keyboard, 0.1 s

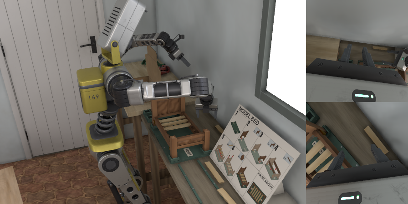R 240 832 1490, 8 91 40, 98 0 -21, 81. L 160 617 1735, 63 77 12, 19 0 -98, 33. Base. Camera 933, -3 44 90, 100 6 0

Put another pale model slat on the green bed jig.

R> d12 f7 w1 q6 z3
